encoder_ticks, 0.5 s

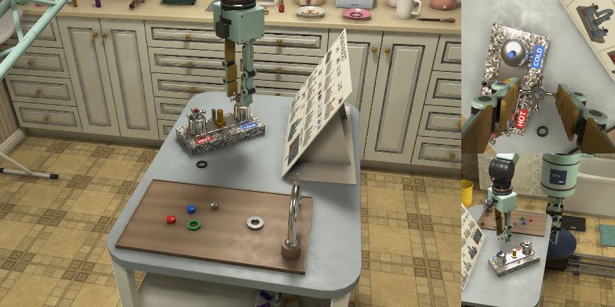R joints 11 62 61 0 58 30, 1018 -197 162, -2 0 -100, -66 -75 1, 56. Torso joints 290. Base. Camera -140 -466 765, 80 21 -56, 23 -97 -3
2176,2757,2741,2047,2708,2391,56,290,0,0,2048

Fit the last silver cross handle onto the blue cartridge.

2164,2841,2554,2051,2798,2475,47,290,0,0,2048
